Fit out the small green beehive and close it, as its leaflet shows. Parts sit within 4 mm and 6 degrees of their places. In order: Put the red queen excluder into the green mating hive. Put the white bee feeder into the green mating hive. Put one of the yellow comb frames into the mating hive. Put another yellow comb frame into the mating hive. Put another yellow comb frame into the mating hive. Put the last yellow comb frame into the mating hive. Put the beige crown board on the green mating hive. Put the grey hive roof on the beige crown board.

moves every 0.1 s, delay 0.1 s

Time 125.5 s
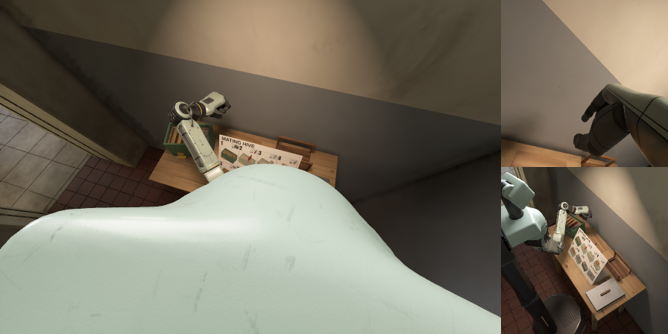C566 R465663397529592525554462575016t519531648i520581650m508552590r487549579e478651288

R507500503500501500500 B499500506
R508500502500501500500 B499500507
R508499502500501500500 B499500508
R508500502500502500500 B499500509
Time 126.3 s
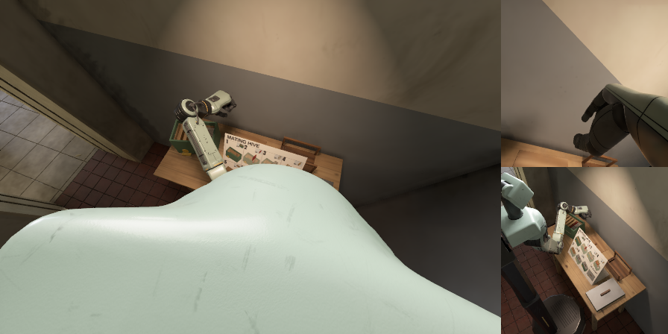C566 R473663399530592524557462573016t519531648i520581650m508552590r487549579e480651290

R512500503500502500500 B498500512
R513499503500502499500 B499500512
R515500504500502499500 B499500513
R515500504500502500500 B498500514
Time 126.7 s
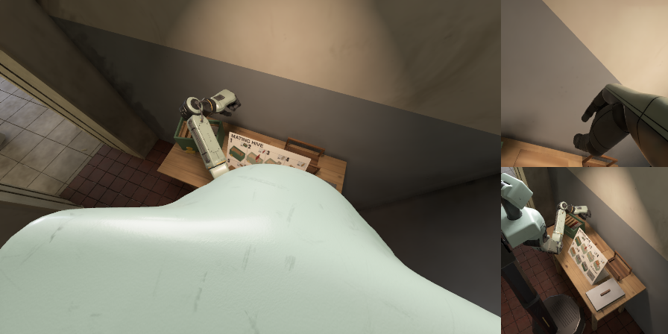C566 R478663401531592523559462571016t519531648i520581650m508552590r487549579e481651291

R515500503500503500500 B498500514
R516499502500503500500 B498500514
R518499503500503500500 B498500515
R518500504500503500500 B498500516
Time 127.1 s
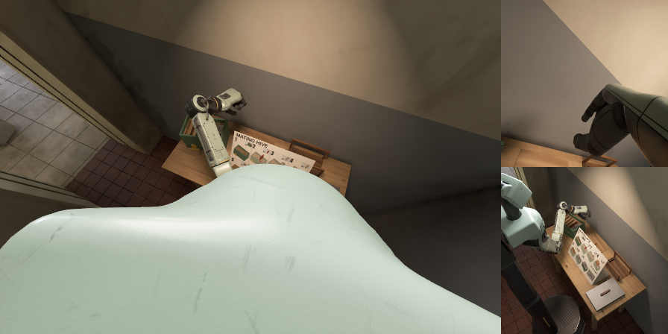C566 R486663402532592521562462569016t519531648i520581650m508552590r487549579e483651292

R518501504500503500500 B498500517
R519500503500503500500 B497500517
R520499503500503500500 B497500517
R521499502501503500500 B497500518
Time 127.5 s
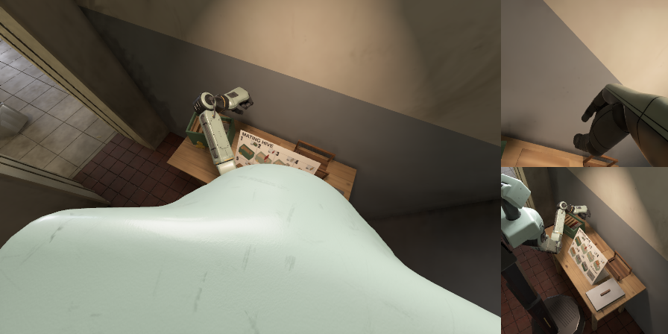C566 R494663404533592520565463566016t519531648i520581650m508552590r487549579e486651293

R522500502501503500500 B498500518
R523501502500504499500 B498500519
R523500503500504499500 B497500519
R523500502500504500500 B497500520
